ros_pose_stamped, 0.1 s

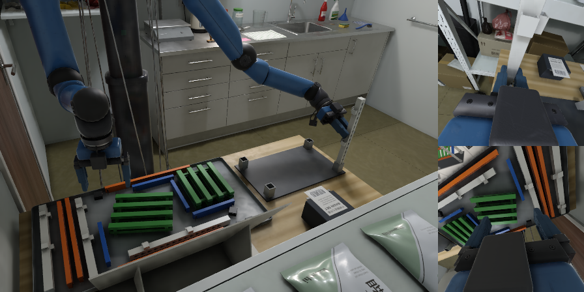R 539 -25 200, 0 0 -100, 0 -100 0, 94. L 351 790 176, 90 27 -34, 29 -96 0, 19. Base. Camera 1177 113 730, -81 19 -56, 20 98 5
right_pose: {position: {x: 0.5388, y: -0.0254, z: 0.1996}, orientation: {x: 1.000, y: 0.000, z: 0.000, w: 0.000}}
right_gripper: {position: 0.0940}
left_pose: {position: {x: 0.3510, y: 0.7904, z: 0.1758}, orientation: {x: -0.811, y: -0.119, z: -0.566, w: 0.083}}
left_gripper: {position: 0.0194}
base: {forward: 0.0000, left: 0.0000, turn_left: 0.000}

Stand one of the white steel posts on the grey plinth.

right_pose: {position: {x: 0.5388, y: -0.0256, z: 0.1995}, orientation: {x: 1.000, y: 0.000, z: 0.000, w: 0.000}}
left_pose: {position: {x: 0.3503, y: 0.7899, z: 0.1766}, orientation: {x: -0.810, y: -0.119, z: -0.568, w: 0.083}}
left_gripper: {position: 0.0344}
base: {forward: 0.0000, left: 0.0001, turn_left: 0.000}
